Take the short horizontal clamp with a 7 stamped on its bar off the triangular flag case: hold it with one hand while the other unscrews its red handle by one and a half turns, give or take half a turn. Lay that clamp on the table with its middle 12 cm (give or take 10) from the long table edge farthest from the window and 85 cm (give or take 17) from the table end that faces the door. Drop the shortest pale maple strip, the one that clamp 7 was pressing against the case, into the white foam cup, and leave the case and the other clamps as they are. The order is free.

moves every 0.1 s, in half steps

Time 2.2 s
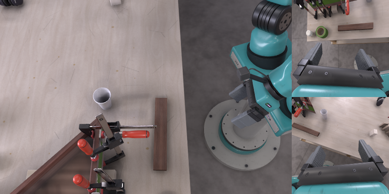C563 R536662440423561482460475588094 L549677324435574483515535592094

R500500500500500500497 L500500500500500500497
R496502496498500500500 L498502500506496498500
R490504490496500500496 L496508498516490498497
R482510478490502502500 L490516498532478494500
R472516466484504504497 L484522498548466490497
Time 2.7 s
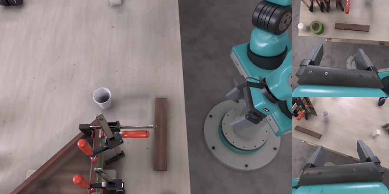C563 R533664437422559479461480590084 L547679323439579489505517598085

R462522452478502502500 L478530502564458488500
R454528440472502500497 L476532506576450486497
R450534434468502500500 L474532512582446484500
R448536428464500498496 L474532514584444482497
R448534426462498496500 L472530514582444480500
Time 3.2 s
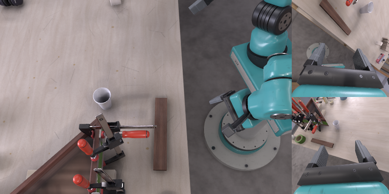C563 R519672419422551464462507592077 L540688326449583524455451575079

R448534426462498492497 L470526514582444480497
R450534428462496490500 L470524512582446480500
R448534428462494488496 L470522510582446480497
R450534428460494484500 L468522510582446480500
R448534428460492482497 L466520508584448480500
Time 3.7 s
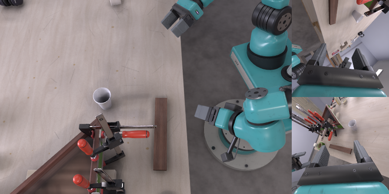C563 R505682399430542443462545581067 L531695329442561554424436491073

R454530436466492484500 L470516506574456482500
R466524452474492486500 L478512504558466486500
R474516460478492486500 L482510504550472488500
R472516460478492486497 L480510502548472488495
R464524448472492482500 L476514500560464484500
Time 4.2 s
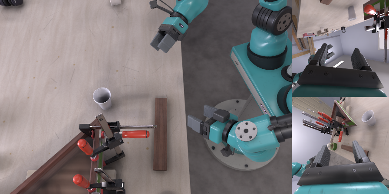C563 R496689385440535428465569563064 L525699330430538560429467438068

R454530436466488476496 L470516500576456480496
R450534428464484472500 L464518496584452480500
R450534430466484470497 L462518496586452480497
R450534428466482468500 L462522492588452478500
R452532428468480468495 L464522490586450478497
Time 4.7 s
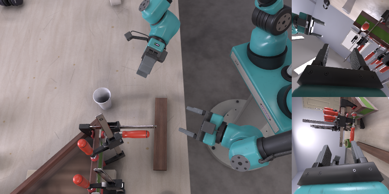C563 R482698366461522411481593532053 L515704329410512542466543416058

R454532428470478470500 L464524488586450480500
R456532430472478472495 L464528488584448482494
R460530432478478476500 L462536486578452484500
R468524434482476482497 L460544486570458488494
R478520434484478488500 L456552488554468494500
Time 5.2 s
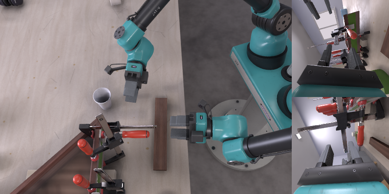C563 R471706347486508401499600508044 L504714325401509507506593463046

R484516438486480494500 L452556492538478502500
R490512446490484498500 L454554496526488510500
R494510458492488500500 L460548500518496514500
R498506470494490500500 L472538502510500512500
R500504482496494500500 L484522502504500506500
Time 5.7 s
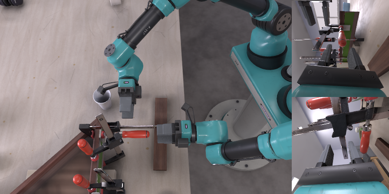C563 R469709335499500400500600500044 L494727325400501501501598483046

R500502492 L492510500502500502500
hold
R500498500
hold
R500500500
hold
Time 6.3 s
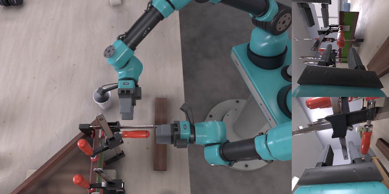C563 R469709334499500400500600500044 L493728325400500501500599483046

R500500500500498500495 L500500500500500500496
R502502494 L492502502
R502506486500500500491 L482502502500500500497
R504508476 L470502502
R504508468 L460502504
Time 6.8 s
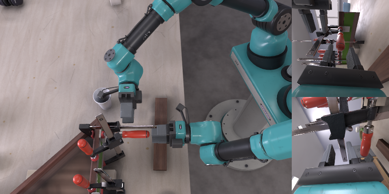C563 R470710331500500400500600500034 L489728325400500501500599483040

R502506466 L456500504
R502502468 L456500500
R502498474 L466500498
R500500484500500500497 L480502500
R500500492 L492500502
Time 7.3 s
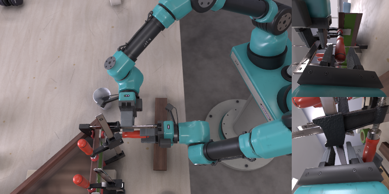C563 R470711323500500400500600500031 L479728326400500501500599483040

hold
R500500500 L500498500
R500500500500500500469 L500498500500500502460
R500500500 L500500500
hold
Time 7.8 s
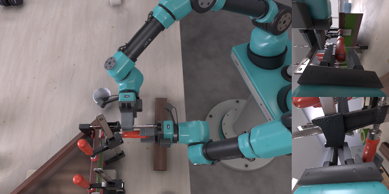C563 R470711323500500400500600500019 L479728326400500501499599483040

hold
hold
hold
hold
hold
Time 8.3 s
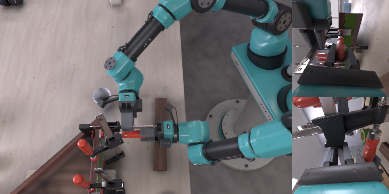C563 R470711323500500400500600500019 L479728326400500501499599483027

hold
hold
R500500502500498500500 L500500502512498500500
L500500502530496500500
R500500502500496500500 L500500502560498500500
L500500502588498502500
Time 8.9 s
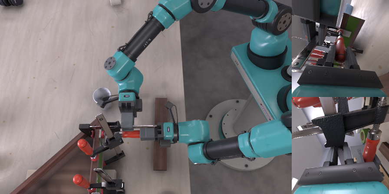C563 R470711323500500400500600500019 L479728326400500500500599517027

L500500502600498502500
L500500500600498504500
L502500500602498504500
L502500500602498504500
L502500500602498504500
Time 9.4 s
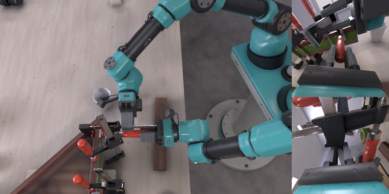C563 R470711324501500400500600500019 L479728326400501500500542591027

R500498500 L502500500602498504500
R500498500500500500500 L502500500602498504500
L502500498600498504500
L502500498600498504500
L502498498602496504500
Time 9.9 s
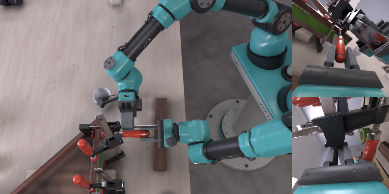C563 R470712324502500400500600500019 L479728326400501501500458591027

L502498500600496504500
L502500498600496504500
L502500498602496504500
L502500498602496502500
L502500500600498502500
